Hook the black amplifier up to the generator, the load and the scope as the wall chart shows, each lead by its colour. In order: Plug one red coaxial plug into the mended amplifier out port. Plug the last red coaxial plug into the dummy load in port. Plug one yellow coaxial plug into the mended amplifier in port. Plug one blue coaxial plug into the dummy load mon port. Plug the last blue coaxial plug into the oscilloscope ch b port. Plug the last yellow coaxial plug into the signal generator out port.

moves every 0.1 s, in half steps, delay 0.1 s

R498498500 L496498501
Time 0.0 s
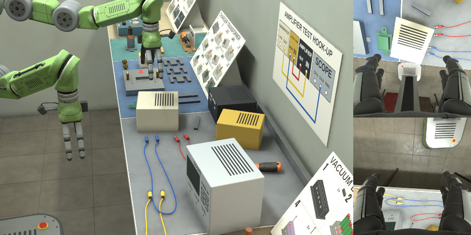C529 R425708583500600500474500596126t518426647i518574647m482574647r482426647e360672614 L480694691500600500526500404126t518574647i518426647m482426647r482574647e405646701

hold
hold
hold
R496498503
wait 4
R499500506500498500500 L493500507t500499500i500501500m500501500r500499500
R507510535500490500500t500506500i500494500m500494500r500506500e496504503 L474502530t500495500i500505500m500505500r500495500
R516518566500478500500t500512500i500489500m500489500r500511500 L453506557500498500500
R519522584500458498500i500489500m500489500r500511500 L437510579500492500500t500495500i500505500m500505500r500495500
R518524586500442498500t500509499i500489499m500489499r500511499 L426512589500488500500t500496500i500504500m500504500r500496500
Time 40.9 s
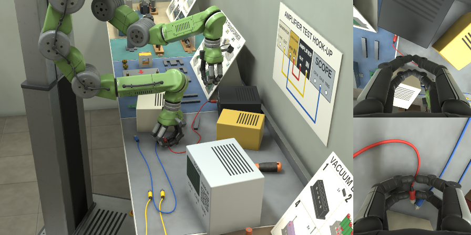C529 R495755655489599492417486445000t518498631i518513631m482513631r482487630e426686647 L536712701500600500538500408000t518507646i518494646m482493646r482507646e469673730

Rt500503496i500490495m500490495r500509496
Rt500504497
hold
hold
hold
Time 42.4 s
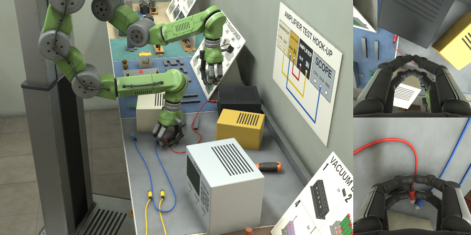C529 R495755655489599492417486445000t518498629i518512630m482511630r482488630e426686647 L536712701500600500538500408000t518507646i518494646m482493646r482507646e469673730

hold
hold
hold
hold
hold
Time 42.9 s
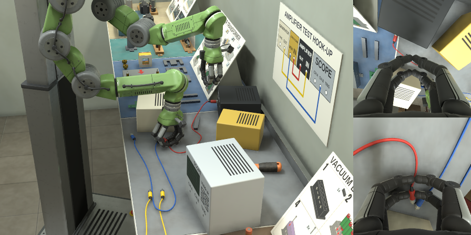C529 R495755655489599492417486445000t518498629i518512630m482511630r482488630e426686647 L536712701500600500538500408000t518507646i518494646m482493646r482506646e469673730

Lt500497499
hold
hold
hold
Lr500497499
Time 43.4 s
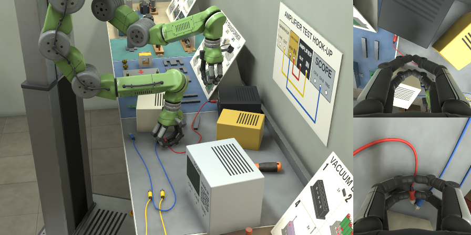C529 R495755655489599492417486445000t518498629i518512630m482511630r482488630e426686647 L536712701500600500538500408000t518507646i518494646m482493646r482506646e469673730

hold
hold
hold
hold
hold
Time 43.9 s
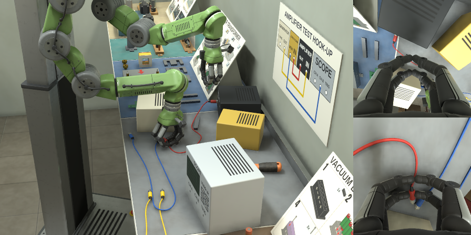C529 R495755655489599492417486445000t518498629i518512630m482511630r482488630e426686647 L536712701500600500538500408000t518507646i518494646m482494646r482507646e469673730

hold
hold
hold
hold
R497478500500510500500 L517504474500502500500
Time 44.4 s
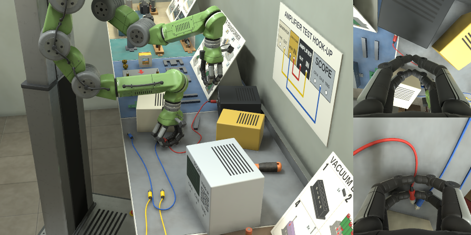C529 R495755655489599492417486445000t518498629i518512630m482511630r482488630e426686647 L536712701500600500538500408000t518507646i518494646m482494646r482507646e469673730

R500454500500522500500t500508494i500485492m500485491r500515492 L539510444500504500500
R507444499502542496500t500514489i500477484m500476483r500523484 L554512426500508500500t500498498
R510448499503560492500t500516486i500473479m500473479r500527480 L561514417497512497500
R514454498504568489500t500517485 L559514416489514494500
R518464500502568487500 L556514421478514493500t500498499
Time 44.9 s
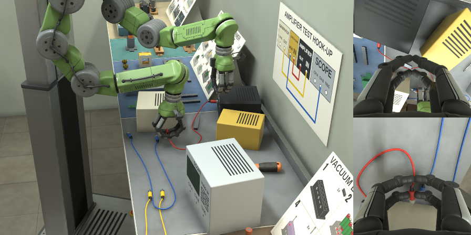C529 R497743655491600498403491478000t518498630i518511630m482510629r482489629e425685647 L549716684500600499531499405000t518507645i518494646m482494646r482507646e484670719

R524472503499568487500 L551512431467512489500
R530480503499568490500m500473480 L547512438463510488500
R532486504499570496500 L547514438470508490500
R534492502499572498500 L547516438481508493500
R537496502499570498500 L539518447489504496500
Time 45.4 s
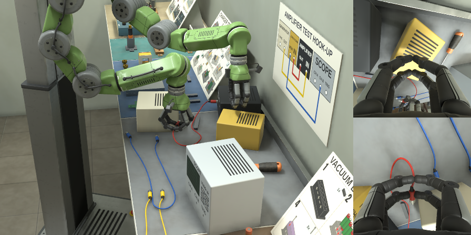C529 R505737655499600500410499543000t518498630i518511630m482510629r482489629e430686647 L563720665505596474521474406000t518507645i518494646m482494646r482507646e493668715

R537498502500570500500 L526518463
R534498505500572500500 L511510482
R532498509500572500500
R531498518502570499500 L496498501
R530498522503570500500
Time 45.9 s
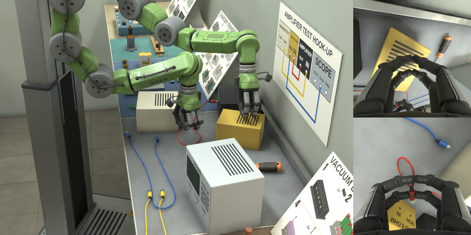C529 R515737656499600500456499590000t518498630i518511630m482510629r482489629e440686648 L568723658506596471520471406000t518507645i518494646m482494646r482507646e496665713

R524498530508570501500 Lt500497499
R516502536513570499500
R515514538513568499500
R516526536514562498500
R520536523509542498500
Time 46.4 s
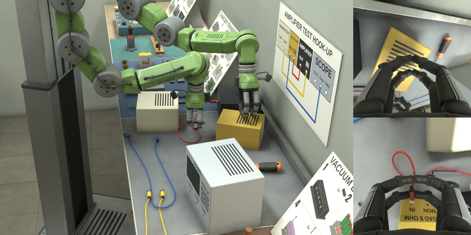C529 R521739666501600509519491598000t518498630i518511630m482510629r482489629e444687650 L568723658506596471520470407000t518507646i518494646m482494646r482507646e496665713

R519538507503518497500
R513526499 L498498501
hold
hold
hold
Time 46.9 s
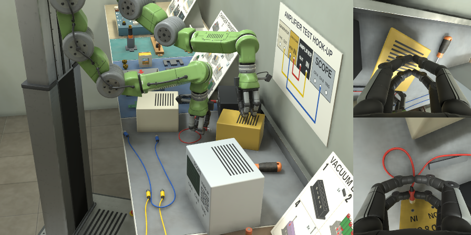C529 R525746667504599511532488594000t518498630i518511630m482510629r482489629e446687650 L568723658506596471520470407000t518507646i518494646m482494646r482507646e496665713

hold
hold
hold
hold
hold
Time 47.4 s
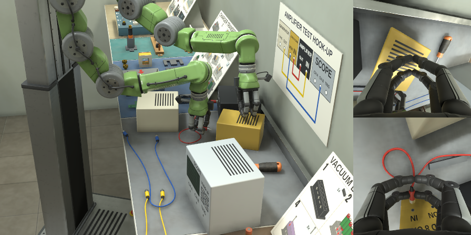C529 R525746667504599511532488594000t518498630i518511630m482510629r482489629e446687650 L568723658506596471520470407000t518507646i518494646m482494646r482507646e496665713

hold
hold
hold
hold
hold
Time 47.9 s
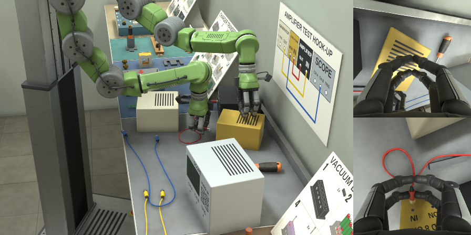C529 R525746667504599511532488594000t518498630i518511630m482510629r482489629e446687650 L568723658506596471520470407000t518507646i518494646m482494646r482507646e496665713

hold
R509500495501496502500 Lt500498499
R520500490501494504500
R522498491
R516498494 L498502501
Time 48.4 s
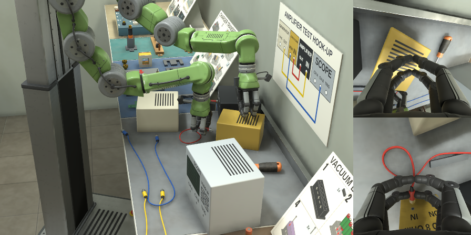C529 R528746666502599512530488595000t518498630i518511630m482510629r482489629e450685650 L568723658506596471520470407000t518507646i518494646m482494646r482507646e496665713

R512498495 L498512501
R512498495 L497524500
R514498495 L496530501
R519496494 L496530501
R522492494 L496522501i500502499m500503499
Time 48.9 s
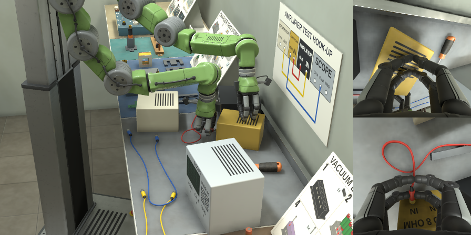C529 R531746665501599512530488595000t518498630i518511630m482510629r482488629e454684650 L568728658506595471519470407000t518508646i518495645m482494645r482507646e496665713

R523492493 Lr500496498
R522494494 L496520498m500501500
R517496495i500473478r500527480
R516496494500498497500t500517485 Lt500497499
R514496495 L496514498
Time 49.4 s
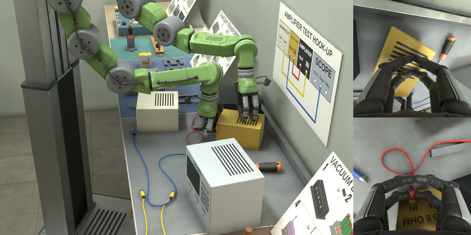C529 R533746665501599512530488595000t518498630i518511630m482510629r482488629e456683649 L568728658507595470519470407000t518509646i518497644m482496644r482508646e496665713

R506498498 L496490498i500499500r500496498
R500498500 L499468498m500500501
R497498500 L503466497t500498499m500501500
Lt500502501i500497502m500497502r500501501
Lm500497501r500502501
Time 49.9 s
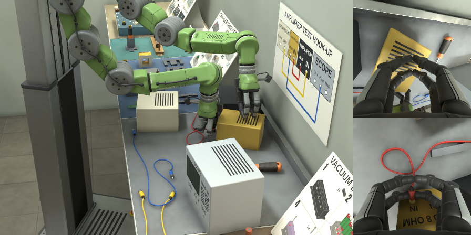C529 R532746665502599512529488595000t518498630i518511630m482510629r482489629e454684649 L569723658506596471520470407000t518507646i518494645m482494645r482507646e496665713

L496496501m500498501
Lt500499500i500501500m500500501r500499500
Lt500498500m500501500r500498500
Li500502500m500502500
Lt500491494i500516491m500515491r500486492
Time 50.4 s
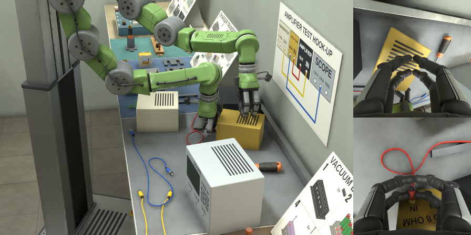C529 R532746665502599512529488595000t518498630i518511630m482510629r482489629e454684649 L568723658506596471520470407000t518508646i518492647m482492647r482508647e496665713

Lt500479487i500532479m500531479r500470480
Lt500471479i500541466m500541466r500460467
Lt500478486i500533476m500533476r500468477
Lt500485491i500524485m500524485r500477485
Lt500492495i500515491m500515491r500486492
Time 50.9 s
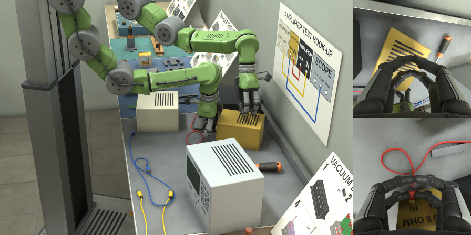C529 R532746665502599512529488595000t518498630i518511630m482510629r482489629e454684649 L568723658506596471520470407000t518505644i518496645m482495644r482505644e496665713

Lt500499498i500505497m500505497r500496497
Lt500503500i500499500m500498500r500502500
Lt500503500i500498500
hold
R496498501 Lt500494497i500509495m500509495r500491495
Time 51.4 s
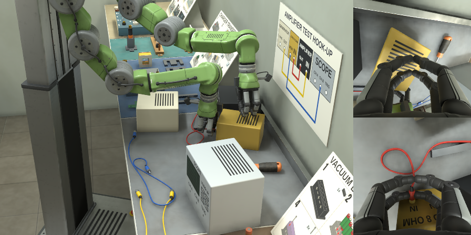C529 R532746665502599512529488595000t518498630i518511630m482510629r482489629e454684649 L568723658506596471520470407000t518509644i518494645m482493645r482508645e496665713

R493496501 Lt500481490i500526484m500525483r500475484
Lt500472482i500537471m500537470r500463471
R494498502 Lt500480488i500528480m500528480r500472480
Lt500487492i500520487m500519488r500481488
L496498501t500494497i500511495m500510495r500490495
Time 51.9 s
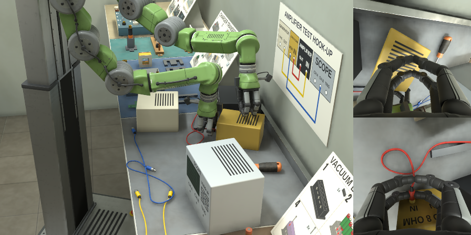C529 R532746665502599512529488595000t518498630i518511630m482510630r482488629e454684649 L568723658506596471520470407000t518506643i518497643m482495642r482505642e496665713

Lt500501500i500501500m500501500r500500501
Lt500504501i500496502m500496502r500505502
Li500496502m500496502
Li500497501m500497501
Lt500492497i500510495m500510495r500489495
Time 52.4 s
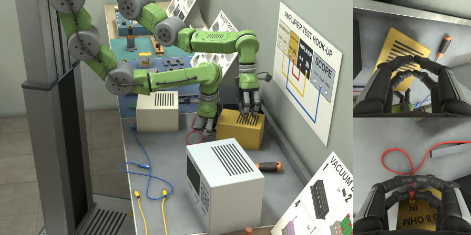C529 R532746665502599512529488595000t518498630i518511630m482510630r482488629e454684649 L568723658506596471520470407001t518510644i518493645m482492644r482509644e496665713

Lt500480490i500528482m500528483r500472483
Lt500471482i500538469m500539470r500461471
Lt500477486i500531476m500532477r500469478
Lt500484490i500523484m500523485r500477485
Lt500491495i500515492m500514492r500486492
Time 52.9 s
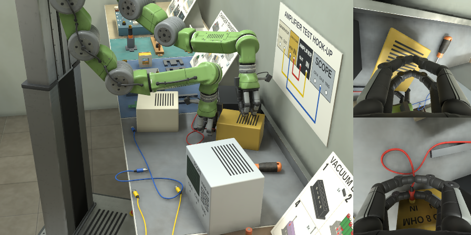C529 R532746665502599512529488595000t518498630i518511630m482510630r482488629e454684649 L568723658506596471520470407000t518506643i518497643m482496642r482505642e496665713

Lt500498499i500505498m500505498r500495498
Lt500505501i500496502m500496502r500504502
Lm500496502r500504502
hold
Lt500494498i500508496m500508496r500491496
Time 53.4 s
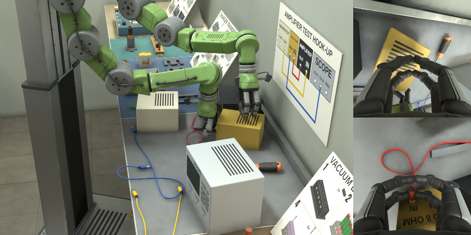C529 R532746665502599512529488595000t518498630i518511630m482510630r482488629e454684649 L568723658506596471520470407001t518511644i518493645m482492644r482509644e496665713

Lt500481490i500526483m500526484r500474484
Lt500471482i500538469m500538470r500462470
Lt500477486i500532476m500533476r500468477
Lt500484491i500524485m500524485r500476485
Lt500491495i500515492m500515492r500485492
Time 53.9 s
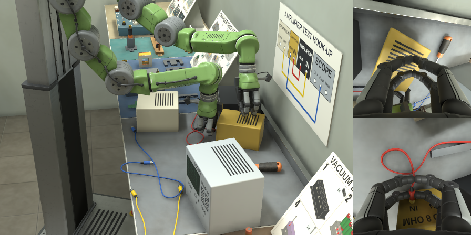C529 R532746665502599512529488595000t518498630i518511630m482510630r482488629e454684649 L568723658506596471520470407000t518506642i518497643m482496642r482505642e496665713

Lt500498499i500506498m500506498r500494498
Lt500505501i500496502m500496502r500504502
Lt500504501m500496502r500504502
Lt500503501
Lt500495499i500506497m500507497r500493497
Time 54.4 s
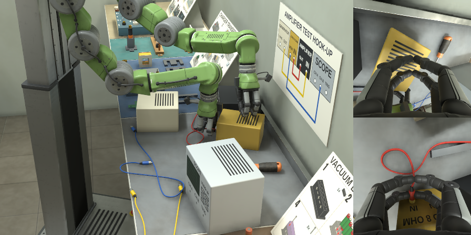C529 R532746665502599512529488595000t518498630i518511630m482510630r482488629e454684649 L568723658506596471520470407001t518510644i518494645m482492644r482509644e496665713

Lt500482491i500524485m500525485r500475485
Lt500472483i500537471m500537471r500462472
Lt500476485i500533475m500533475r500467476
Lt500483490i500525484m500525484r500475484
Lt500490494i500516491m500516491r500484491
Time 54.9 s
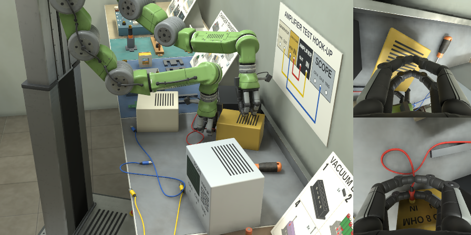C529 R532746665502599512529488595000t518498630i518511630m482510630r482488629e454684649 L568723658506596471520470407000t518506643i518497643m482496642r482505642e496665713

Lt500497498i500507497m500507497r500493497
Lt500504501i500497502m500497502r500503502
Lt500504501i500496502m500496502r500504502
Li500496502
Lt500497499i500504498m500504498r500497498
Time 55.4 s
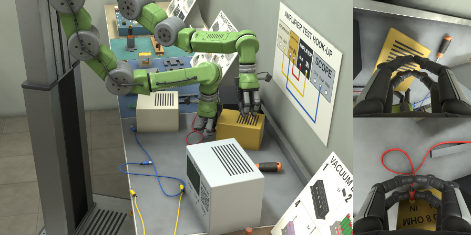C529 R532746665502599512529488595000t518498630i518511630m482510630r482488629e454684649 L568723658506596471520470407000t518510644i518494645m482492644r482508644e496665713

Lt500483492i500523486m500522486r500478487
Lt500472484i500536473m500536473r500464474
hold
Lt500483490i500526483m500525484r500475484
Lt500490494i500517490m500516491r500484491
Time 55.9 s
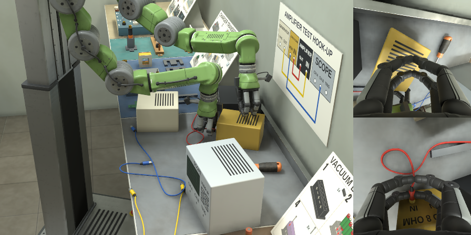C529 R532746665502599512529488595000t518498630i518511630m482510630r482488629e454684649 L568723658506596471520470407000t518506643i518496643m482496642r482505642e496665713

Lt500497498i500508496m500507497r500493497
Lt500504501i500498502m500497502r500503502
Lt500505501i500496502m500496502r500505502
Li500496502
Lt500497499i500504498m500505498r500496498
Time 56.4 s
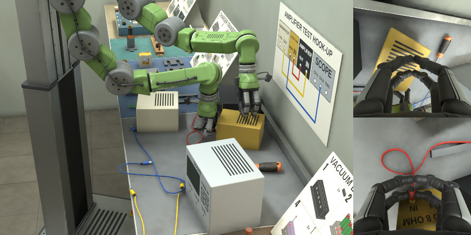C529 R532746665502599512529488595000t518498630i518511630m482510630r482488629e454684649 L568723658506596471520470407001t518511644i518494645m482492644r482509644e496665713

Lt500483492i500523486m500523487r500477487
Lt500472483i500536472m500537473r500463473
Lt500475484i500533474m500534474r500466475
Lt500482490i500525483m500525483r500474484
Lt500489494i500517490m500517490r500483491
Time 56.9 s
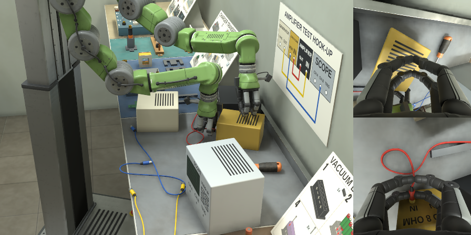C529 R532746665502599512529488595000t518498630i518511630m482510630r482488629e454684649 L568723658506596471520470407000t518507643i518497643m482495643r482506643e496665713

Lt500496498i500507496m500508496r500492496
Lt500503501i500498501m500498501r500502501
Lt500505501i500496502m500496502r500504502
Lt500504501i500496502r500504502
Lt500498499i500503499m500503498r500497498
Lt500484492i500522487m500522487r500478487
Lt500473484i500536473m500536473r500464474
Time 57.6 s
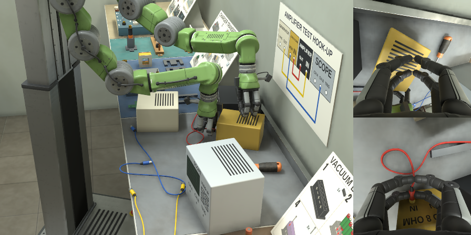C529 R532746665502599512529488595000t518498630i518511630m482510630r482488629e454684649 L568723658506596471520470407000t518510643i518494644m482493643r482508643e496665713

Lm500533475
Lt500483490i500524483m500525483r500475484
Lt500490494i500516490m500516490r500484491
Lt500497498i500507497m500507497r500493497
Lt500504502i500497502m500497502r500503502
Lt500505502i500495503m500495503r500505503
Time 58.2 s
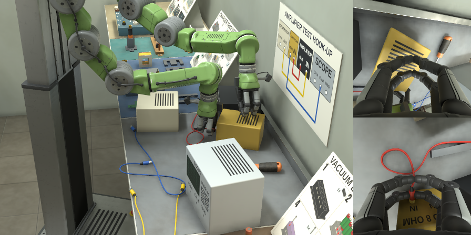C529 R532746665502599512529488595000t518498630i518511630m482510630r482488629e454684649 L568723658506596471520470407000t518508643i518496643m482494643r482506643e496665713

Li500495502m500496502r500504502
Lt500494497i500509495m500510495r500491495
Lt500480489i500527482m500528482r500472483
Lt500471481i500538469m500539469r500461470
Lt500477486i500530477m500531477r500469478
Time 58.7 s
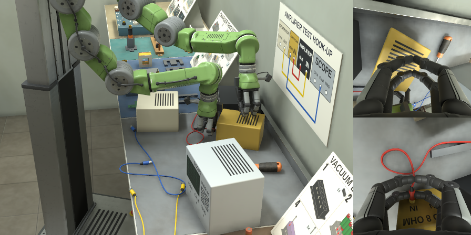C529 R532746665502599512529488595000t518498630i518511630m482510630r482488629e454684649 L568723658506596471520470407000t518507642i518497642m482495642r482505642e496665713

Lt500485492i500522486m500523486r500477486
Lt500492496i500514493m500514492r500486493
Lt500499500i500504499m500505498r500496499
Lt500505502i500495503m500496502r500505502
Lm500496502
hold
Lt500493497i500510495m500510495r500490495
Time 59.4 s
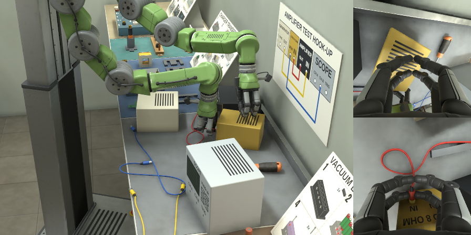C529 R532746665502599512529488595000t518498630i518511630m482510630r482488629e454684649 L568723658506596471520470407003t518511644i518492645m482492644r482509644e496665713

Lt500479489i500528481m500528482r500472483
Lt500471482i500539469m500539470r500462471
Lt500477486i500531477m500532477r500469478
Lt500485491i500523485m500523485r500477486
Lt500492495i500514492m500514492r500486493
Lt500499499i500505498m500505498r500495498
Lt500505501i500496502m500496502r500504502
